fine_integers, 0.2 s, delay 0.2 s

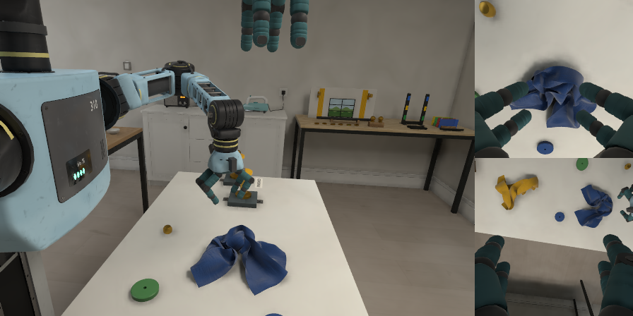R 396 -112 502, 0 0 -100, 0 100 0, 112, tips 19 -66 131, 19 66 131, -19 66 131, -19 -66 131. L 362 196 137, 0 1 -100, 92 38 1, 52, tips 19 34 117, 19 -34 117, -19 -34 117, -19 34 117. Base. Camera 331 -474 475, 8 94 -32, 100 -8 3
39571,-11247,50182,-7,-31395,18,11170,1859,-6584,13116,1857,6569,13122,-1857,6569,13122,-1857,-6568,13122,36190,19569,13653,-17407,-26117,-142,5173,1857,3386,11687,1857,-3407,11733,-1857,-3393,11727,-1857,3398,11728,0,0,0

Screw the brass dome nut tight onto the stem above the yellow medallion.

39705,-11530,50126,-7,-31380,-10,11170,1859,-6583,13116,1857,6567,13122,-1857,6567,13122,-1857,-6567,13123,36286,19364,13661,-17395,-26089,-151,5153,1857,3350,11695,1857,-3367,11784,-1857,-3359,11783,-1857,3419,11727,-3380,2652,-2
